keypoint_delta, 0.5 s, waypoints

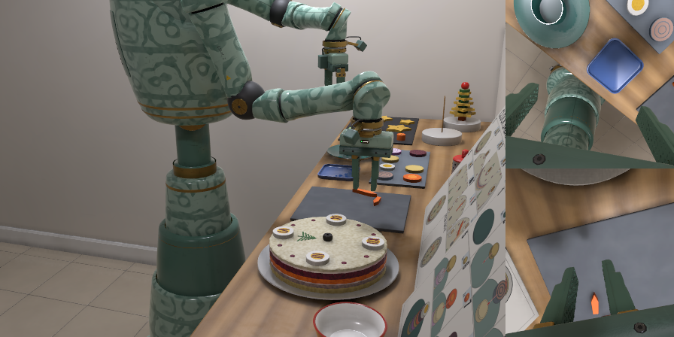R 240 446 1171, 0 100 0, -94 0 34, 28. L 224 319 1569, 0 100 0, 14 0 -99, 110. Base. Camera 1391, -1 32 95, 100 3 0

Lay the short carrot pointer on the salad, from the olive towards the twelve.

R551542594497500494503500506 L500500500 B500500500
